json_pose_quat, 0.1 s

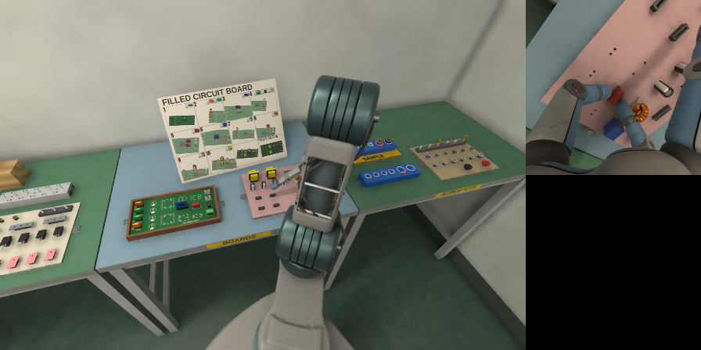R 380 -358 793, 14 7 -99, 92 -39 10, 15, tips 0 -17 158, 124 0 138, 0 17 158, -124 0 138. Base. Head -37 45. Camera 5 114 1436, 56 -42 -71, -60 -80 0
{"arm": {"position": [0.380, -0.358, 0.793], "rotation": [0.010, 0.829, 0.554, 0.078], "gripper": 0.015, "thumb": [0.000, -0.017, 0.158], "index": [0.124, 0.000, 0.138], "middle": [0.000, 0.017, 0.158], "ring": [-0.124, 0.000, 0.138]}, "base": [0.000, 0.000, 0.000], "head": [-0.644, 0.793]}

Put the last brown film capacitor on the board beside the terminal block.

{"arm": {"gripper": 0.000, "thumb": [0.000, -0.011, 0.158], "index": [0.123, 0.000, 0.139], "middle": [0.000, 0.011, 0.158]}, "head": [-0.642, 0.793]}
